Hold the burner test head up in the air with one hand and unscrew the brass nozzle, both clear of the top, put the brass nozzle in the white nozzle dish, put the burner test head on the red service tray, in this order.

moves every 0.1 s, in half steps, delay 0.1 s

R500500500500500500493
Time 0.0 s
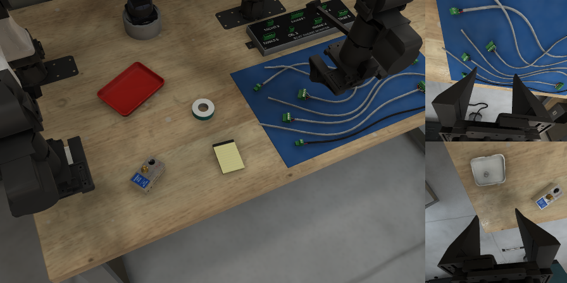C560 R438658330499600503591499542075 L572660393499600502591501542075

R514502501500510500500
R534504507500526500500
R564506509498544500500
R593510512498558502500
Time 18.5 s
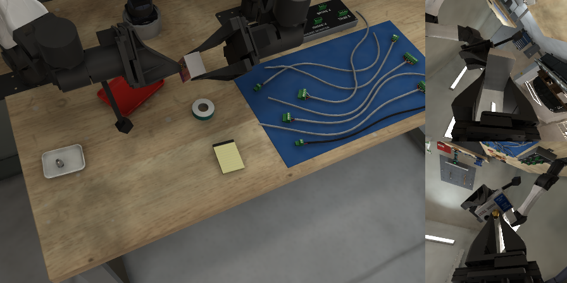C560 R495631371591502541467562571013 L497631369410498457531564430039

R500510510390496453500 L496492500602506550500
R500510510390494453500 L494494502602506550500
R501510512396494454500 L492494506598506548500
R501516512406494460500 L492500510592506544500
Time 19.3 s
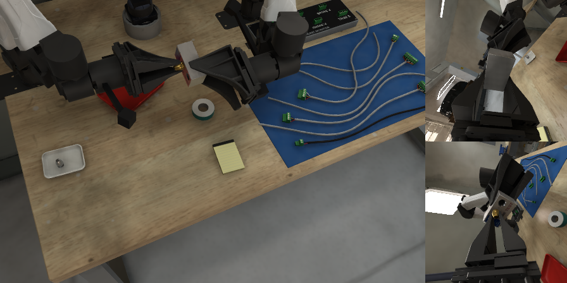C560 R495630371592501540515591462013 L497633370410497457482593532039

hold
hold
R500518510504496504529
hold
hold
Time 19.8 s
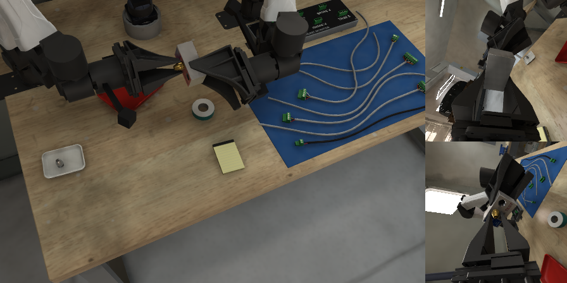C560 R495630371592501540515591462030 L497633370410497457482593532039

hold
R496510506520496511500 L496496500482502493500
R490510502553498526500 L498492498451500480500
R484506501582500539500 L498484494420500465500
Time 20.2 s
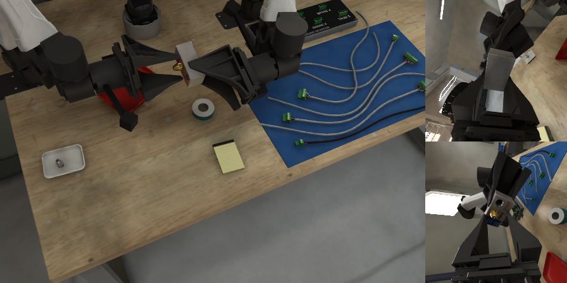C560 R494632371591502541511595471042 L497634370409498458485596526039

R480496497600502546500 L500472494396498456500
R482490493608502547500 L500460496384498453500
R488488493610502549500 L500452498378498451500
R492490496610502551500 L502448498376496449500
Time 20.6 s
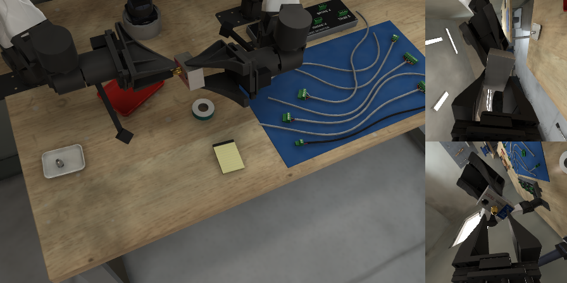C560 R491633371591503542480590539042 L497634369409498458515592463039

R496490500610502551500 L498450502374496449500
R498492500612504549500 L494452504374496449500
R500496498612504551500 L494460508378496449500
R500498498612502551500 L496466510380494451500
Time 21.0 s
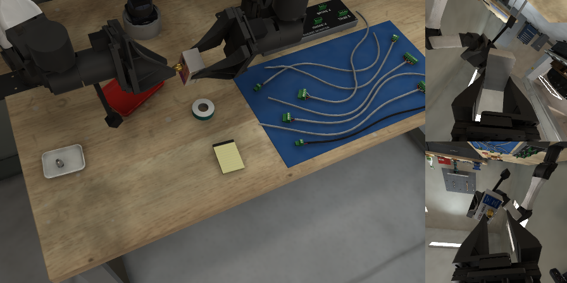C560 R490632371591502542459526588042 L497629369409496459539526412039

R500496496610502551500 L497468512380494451500
R500498496610504551500 L495470512378494451500
R500496496610504551500 L493468514376494451500
R504498498612504551500 L493468514374494451500
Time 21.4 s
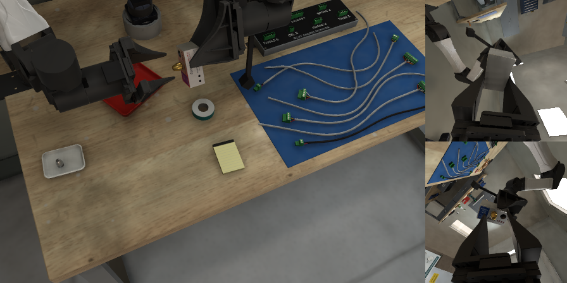C560 R490632371591503542467444576042 L496628371409497460536446423039

R510498498612502549500 L495466514372494449500
R512496499610502549500 L495468512372494451500
R512498499608504549500 L495470512372496451500
R514500501606504549500 L496472510374496453500
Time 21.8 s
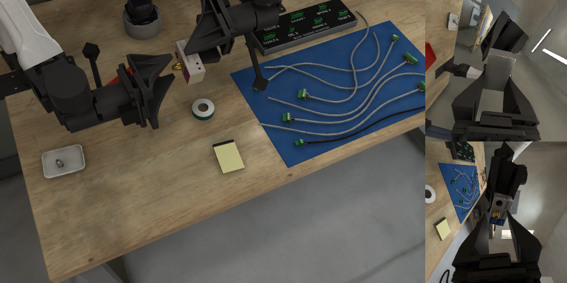C560 R492631372591503542497401512042 L495630374408498460509402485039

R514506505600502546500 L496480508384496457500
R512508507576500535500 L496482508413496468500
R506508506539500518500 L498480508447498484500
hold
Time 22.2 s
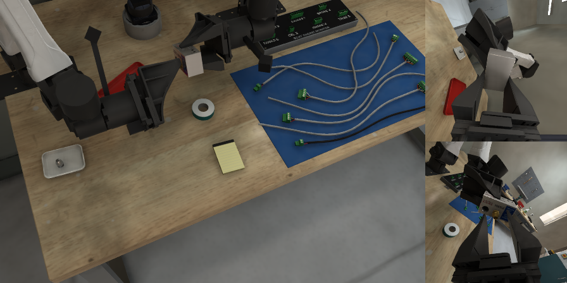C560 R494631372591502542523413456042 L495631375408498460483411542039

hold
R502508502502500502460
R502508502502500502460
R502506502502500502462
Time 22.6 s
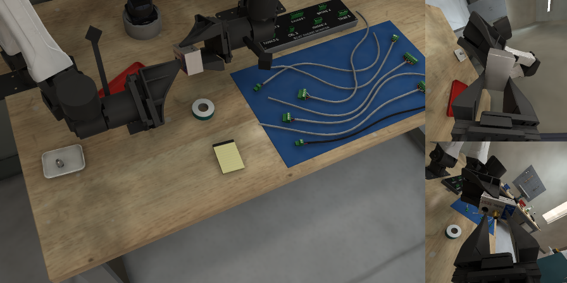C560 R494631372591502542523414454027 L494631375408498460483412544039

hold
R502506502498500500500 L500472504488500501500
R502506502469500487500 L500468502517502513500
R502506502437500471500 L500462500549502528500
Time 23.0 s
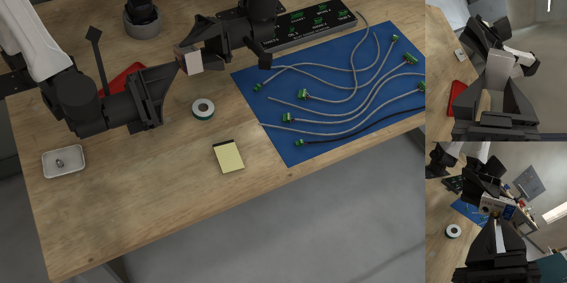C560 R494631372591502542522413457013 L495631375408498460484411542039

R502500502408498458500 L504454494574502541500
R502496502394496453500 L504446490586502546500
R502492502388496449500 L503444488590504548500
R502488500386496445500 L503444486592504550500
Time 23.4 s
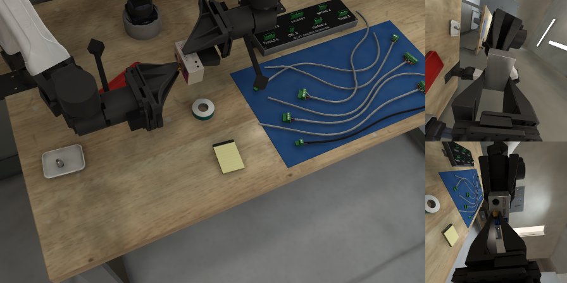C560 R494633372591503542496402517013 L495631374408499460511403478039

R502490502386496445500 L505448484592502550500
R504488504386496447500 L505452484590502550500
R502490502384498447500 L505456482590504550500
R500494504384498447500 L505464482592506550500
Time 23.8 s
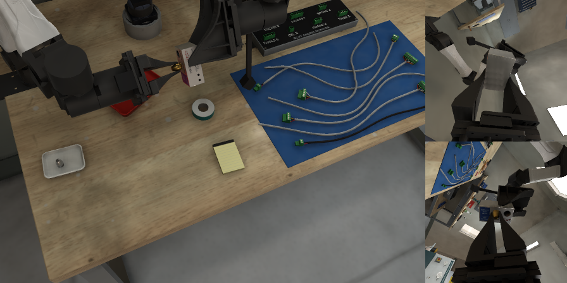C560 R494632372591503542465449579013 L496630372409498459538455419039

R502498506388496449500 L503472484594504550500
R502500506388496449500 L501478484596504550500
R502502506388496449500 L501482486596504550500
R500504508388496449500 L501486488598504550500
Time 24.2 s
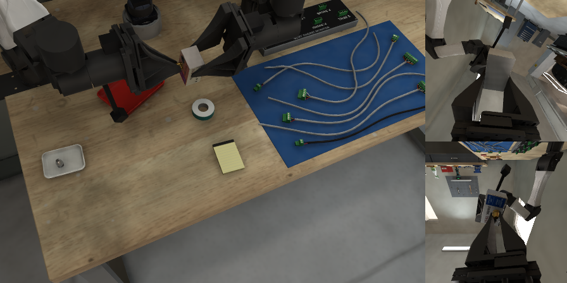C560 R494631371591502541460534585013 L497631370409497458538537415039

R500504510388496449500 L500490490600504550500
R500504510390496451500 L498492492600506550500
R500506510390494451500 L496492496602504550500
R501506512392494453500 L494494500602504550500
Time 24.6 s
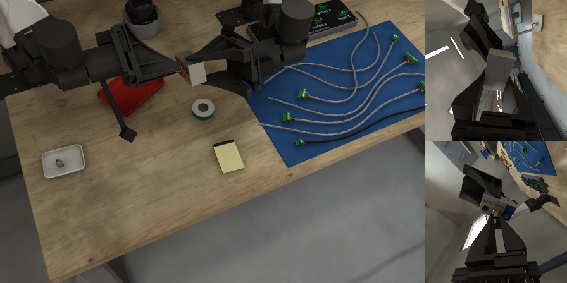C560 R494631371592502540484594532013 L498633369409497458513594467039

R501508512400494456500 L494496504594504546500
R501514514416492466500 L494500506584504540500
R501516514449492480500 L494500506553504526500
R501516514480494493500
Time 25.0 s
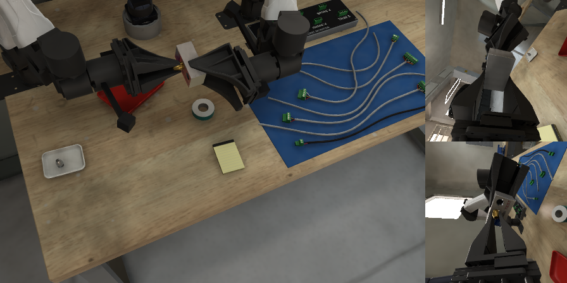C560 R494630371592502540513593466013 L497633370409497458484595528039

L494496500504502504500
hold
hold
R499514512504494504529
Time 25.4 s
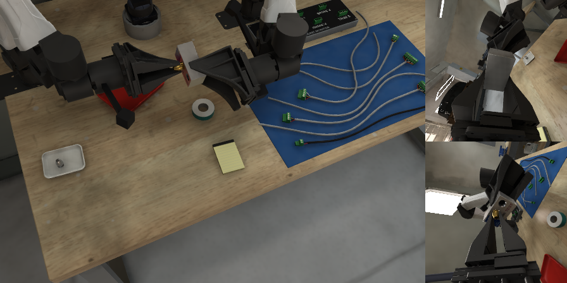C560 R494630371592502539515591462013 L497633370409497458482593533039

hold
hold
R500514510
R498514508508496506500 L496494500494500500500
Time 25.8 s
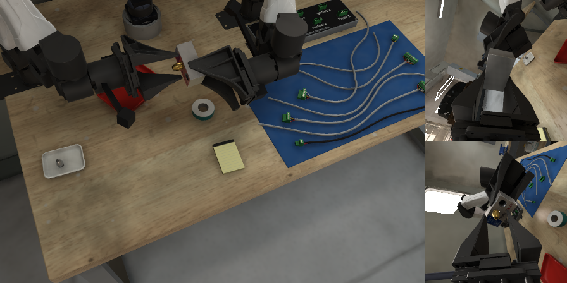C560 R494630371591501540515591462042 L497633370409497458482593533039

R494514506537498518500 L498490498467498487500
R488512501570498535500 L500486496435498473500
R482506499594500544500 L502476494406496460500
R480498495604502548500 L502460494386496453500
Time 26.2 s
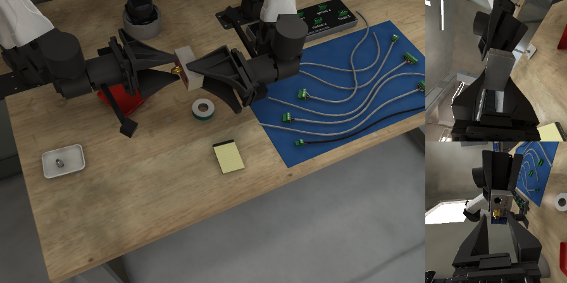C560 R493633371591503542500600493042 L497636369409498458494599509039

R486492495608504549500 L502450496376496451500
R492490496610504549500 L502448496376496451500
R496490498610502549500 L502452498378496451500
R496492498610502549500 L498454500378496449500
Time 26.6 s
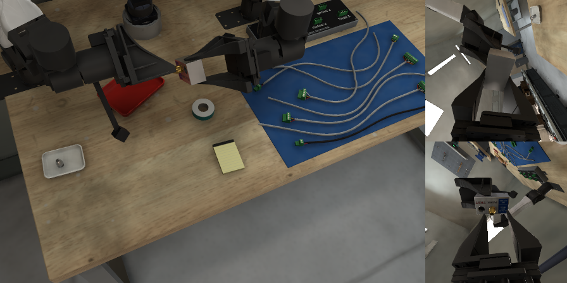C560 R490633371591503542469571563042 L497632369409497459526573437039

R498496498610504551500 L496456504376496449500
R498498498612504551500 L494460508378494451500
R500498498614502551500 L494466510378494451500
R500498496614502551500 L493468512378494451500
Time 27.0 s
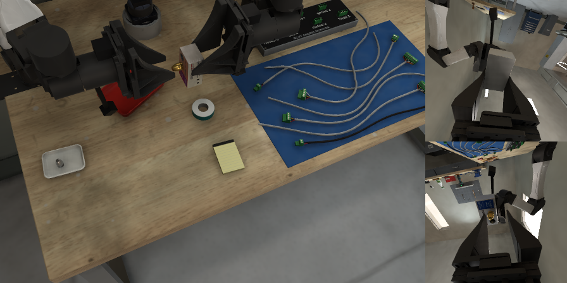C560 R490632371591503542459494591042 L497628370409496459541495409039

R502496496610502551500 L493468514378494451500
R502496496608504549500 L495468514376494451500
R506496498610504551500 L495470514372494449500
R510498500612504551500 L495472512370494450500
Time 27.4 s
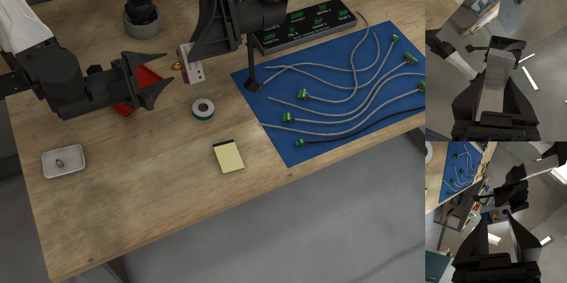C560 R490632371591503542477421556042 L496629372408497460527423442039

R514498499610502549500 L495472512372494451500
R516498499610504549500 L497470512372494453500
R514504505602504548500 L496476510382496455500
R510508510588502542500 L498484508398496462500
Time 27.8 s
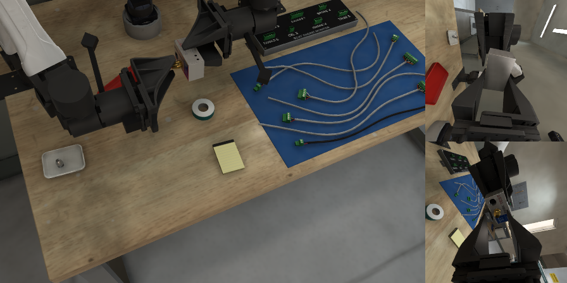C560 R493631371591502541510402484042 L495629374408497460497401514039

R508508506557500526500 L498482506429498477500
R504508502526500511500
L498470506478500497500
hold
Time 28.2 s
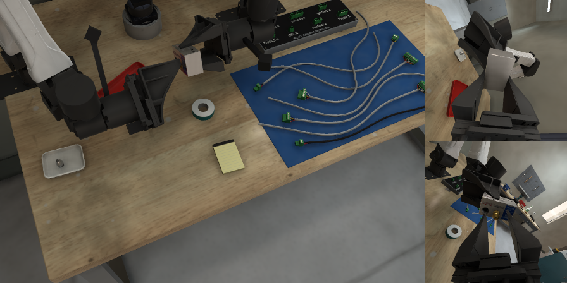C560 R494631372591502542523414454042 L495631374408498460483412544039

hold
R502506502502500502460
R502506502502500502460
R502508502502500502471
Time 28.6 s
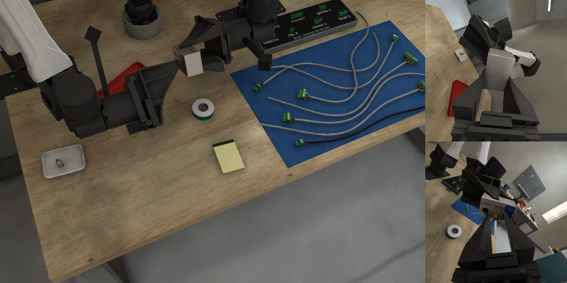C560 R494631372591502542523414454018 L495631374408498460483412544039

hold
R502506502496500500500 L500470504488500503500
R502506502467500487500 L500464504517502513500
R502504502435498471500 L502458502547502528500
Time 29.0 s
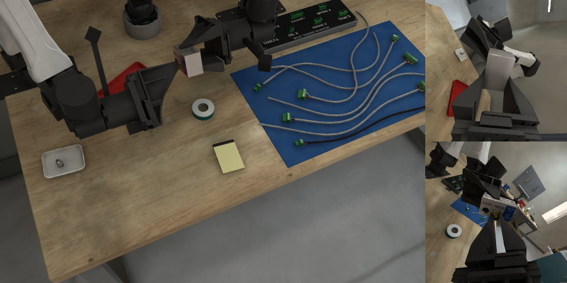C560 R494632372591502542522413457013 L494631374408498460484410541039

R502500502408496458500 L504450496572502541500
R502496502396496452500 L506446492584504546500
R502492502390496449500 L504444490588504548500
R502488500386498445500 L503442486590504550500
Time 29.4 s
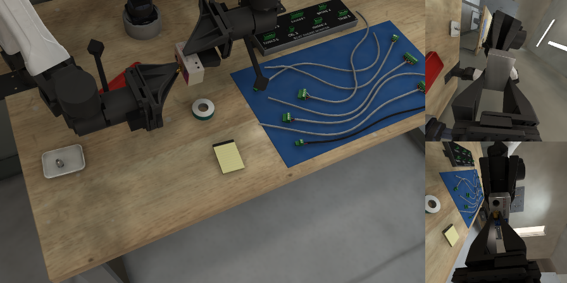C560 R494634372591503542496402517013 L495631374408498460512403478039

R502486502386496445500 L505446486590504550500
R502486502384496445500 L505450486590504550500
R502490502384496447500 L505456484592504548500
R502494504386496447500 L505466482594504548500
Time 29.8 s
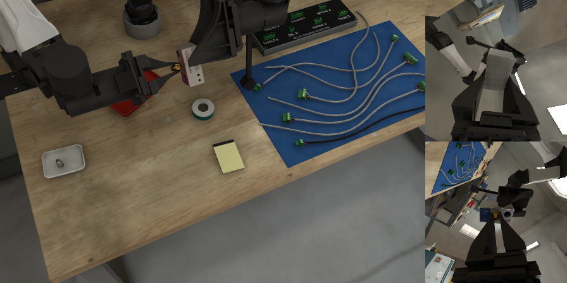C560 R494633372591503542465450579013 L496630372409497459538455419039

R500498506388496447500 L503474484596504550500
R500502508388496449500 L503482484598504550500
R500502508388496449500 L503484486598504552500
R500500508388496449500 L501486488598504550500
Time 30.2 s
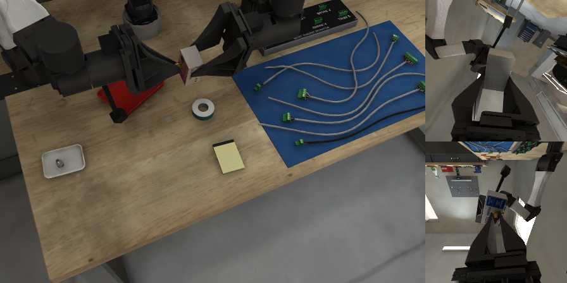C560 R494632371591502541460534585013 L497630370409498459538537415039

R498504510390496451500 L502490492600504550500
R496504508390494451500 L502492492602504550500
R494506508390494451500 L498494496602504550500
R494508510392494453500 L496494500602504550500
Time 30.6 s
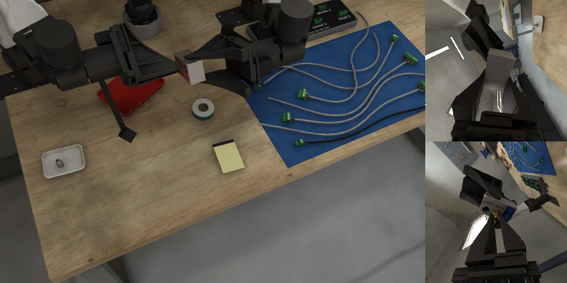C560 R494631371591502540484594531013 L497632369409497459512594467039

R494512510400494456500 L498498502596502546500
R494518510418494465500 L500502504582502539500
R486516507451494480500 L500498502549500524500
R476512501 L502490498518500511500
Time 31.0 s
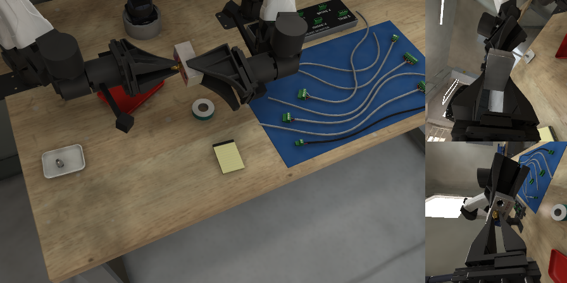C560 R493631370592502540513593467013 L496634370409498459484594530039

R472508497500494502500
R472504495
R480498499
R490498500500500500500
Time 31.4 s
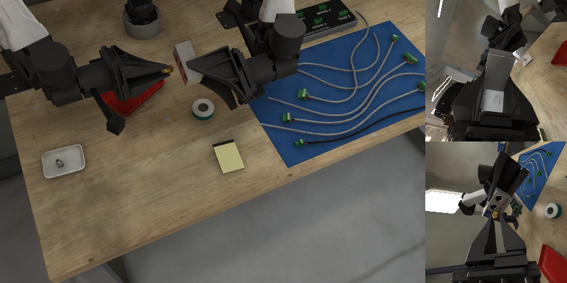C560 R488632369591503542513593465013 L497634370409498459482592535039

hold
hold
R476500489506504504500
R455502474512512509500
R438504455527524517500
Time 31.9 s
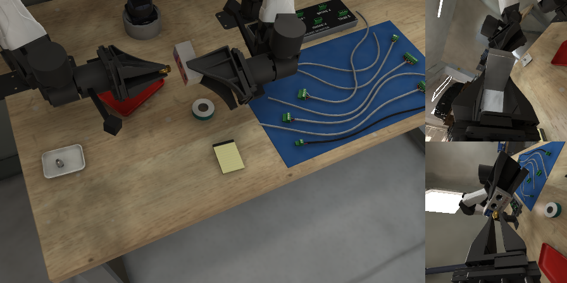C560 R487632368591503541512593466013 L497634370409498459482592535039

R431510441539534526500
R433516429549542532500
R441518424554544536500
R443514424554548538500
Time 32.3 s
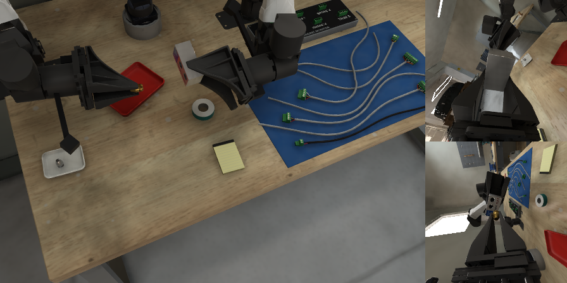C560 R474635357597511522491599491013 L497634370409498459482592535039

R435514433552550542500
R424518451546552548500
R413522472540552554500
R408528494533548561500
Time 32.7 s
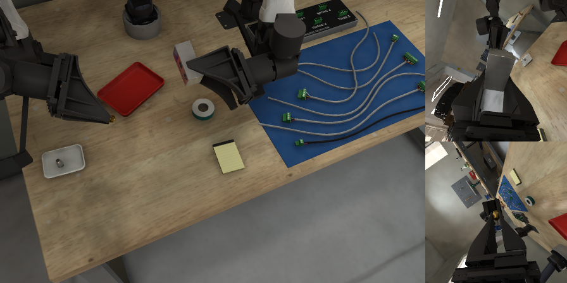C560 R462640345593536499466588533013 L497634370409498459482592535039

R408534512525540567500
R417548524521526575500
R431562529519512579500
R447576522518500583500
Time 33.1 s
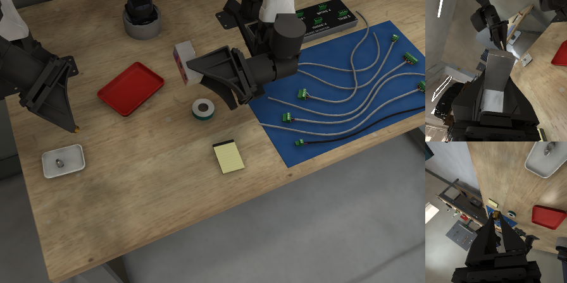C560 R444649347564576488445557561013 L497634370409498459482592535039

R459582514514490585500
R472582507509484574500
R484576505504484556500
R492564502503490534500
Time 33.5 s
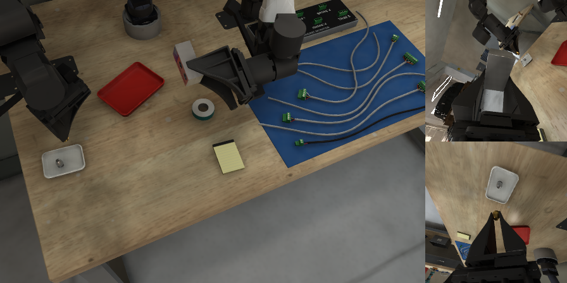C560 R435665350515599498422513561013 L497634370409498459482592535039

R494552502
R496532502
hold
R498508502
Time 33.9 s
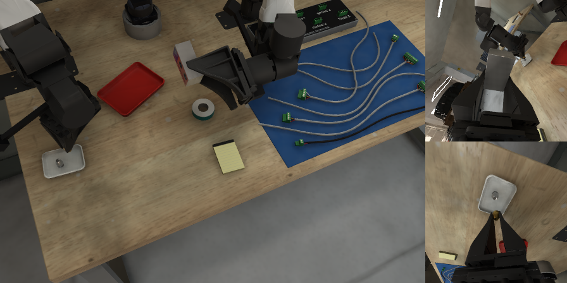C560 R435675350501600500418501557013 L497634370409498459482592535039

hold
hold
R494512500
R492522498
R492530498
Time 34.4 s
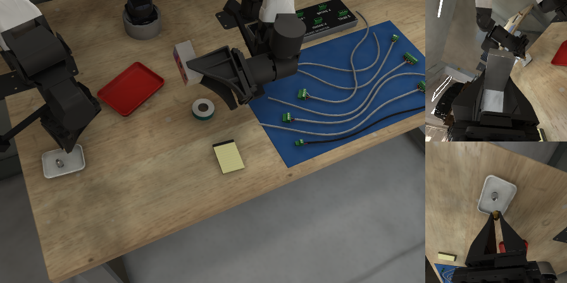C560 R434676350501600500418501558013 L497634370409498459482592535039

R490534496
R492530498
R496524498
R496516498
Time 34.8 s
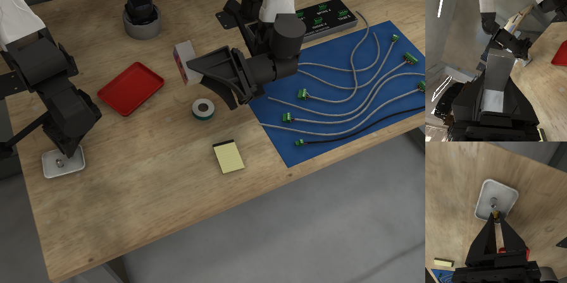C560 R434681350501600500418501558013 L497634370409498459482592535039

R496510500
hold
hold
R494508500500500502513
hold
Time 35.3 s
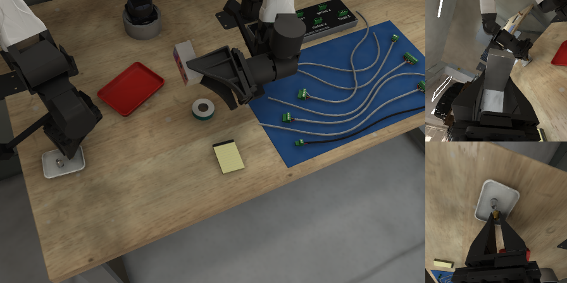C560 R434681349501600500418501558014 L497634370409498459482592535039

R496508500
hold
R496496500
R496478502
R498448498500502498500
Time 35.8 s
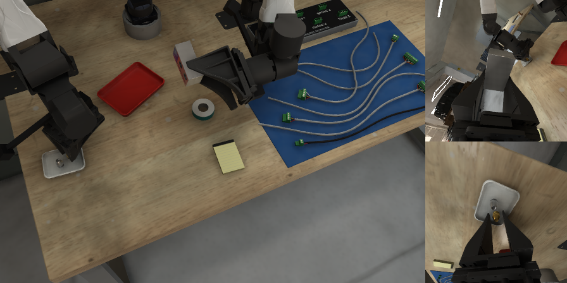C560 R434682350500600500418500558026 L497634370409498459482592535039

R506412490496504490500
R517394485491514470500
R523392487486528445500
R530394489485536425500
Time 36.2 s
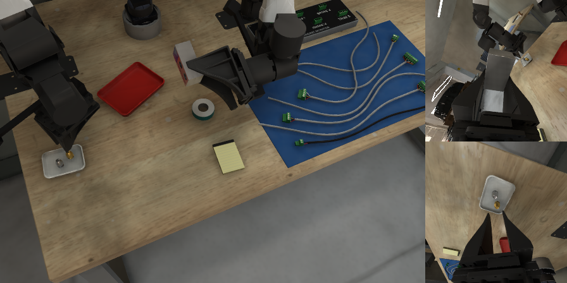C560 R434669349508600499421507560026 L497634370409498459482592535039

R539396484486532415500
R559404477488522412500
R577418473492508416500
R591440478497494422500
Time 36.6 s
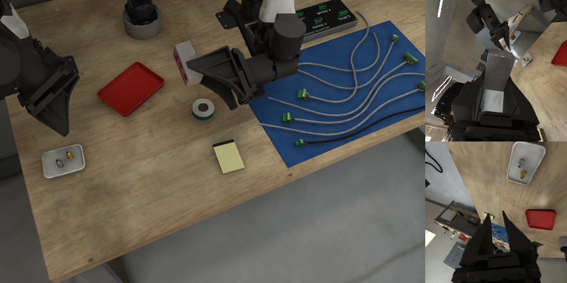C560 R443648345557580483451550571026 L497634370409498459482592535039

R604458490497480426500
R605468516493468432500
R594470542485460441500
R585472572478454447500
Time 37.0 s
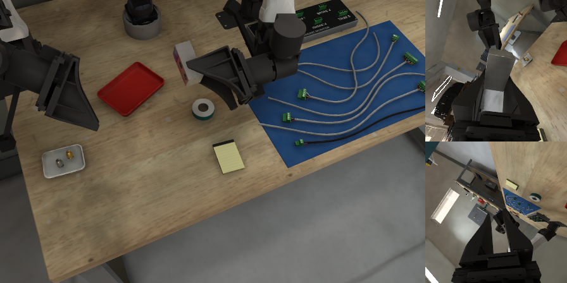C560 R462639343590542490474571565026 L497634370409498459482592535039

R570476595474452453500
R559478606472454459500
R553482610474454465500
R548486598481460473500
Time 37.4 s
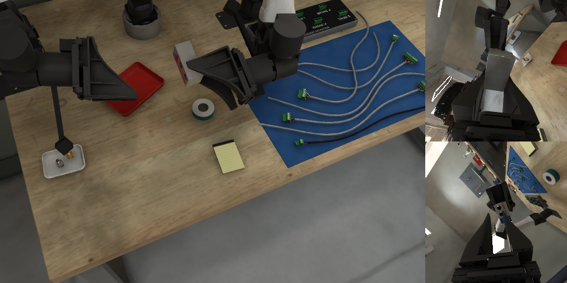C560 R477634358598510515484588544026 L497634370409498459482592535039

R545496572487468483500
R534506543496480492500
R517508523500488498500
hold
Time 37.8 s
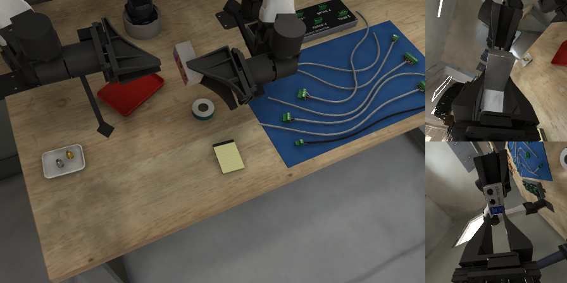C560 R486631372594499535489594531026 L497634370409498459482592535039

hold
hold
R510504506502498502540
R520500505
R532494507
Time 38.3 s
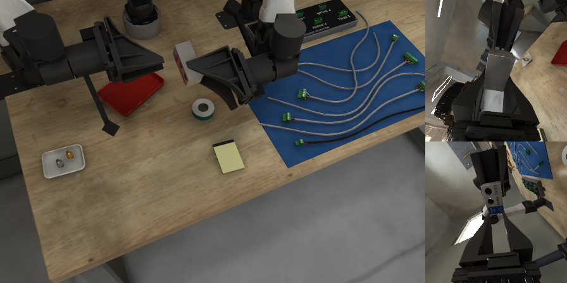C560 R487631373593499537489594531026 L497634370409498459482592535039

R540488506500498502500
R544492510
R543496512500498502500
R535500513
